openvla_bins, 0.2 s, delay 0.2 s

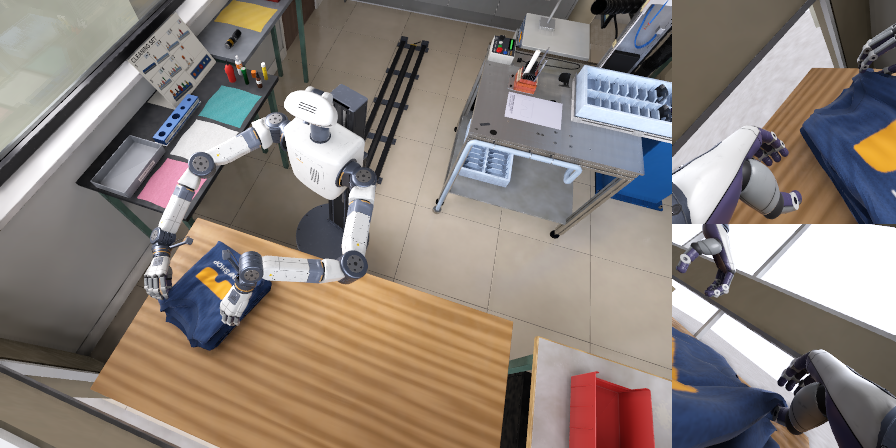R -619 256 1246, 14 98 14, 10 13 -99, 26, tips 15 29 124, 21 69 125, 4 70 125, -13 67 121, -28 68 109. L -328 280 1136, 0 47 88, 65 -67 36, 50, tips 14 -14 124, 21 -79 125, 4 -79 125, -13 -80 121, -28 -81 110. Base. Camera 1333, -1 -48 -88

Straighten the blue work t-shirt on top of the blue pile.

128 128 129 128 128 128 53 128 130 129 128 125 128 128 125 129 128 128 128 128 128 128 128 128 128 128 128 128 133 128 128 128 128 128 128 128 128 128 128 128 128 128 128 128 128 128 128
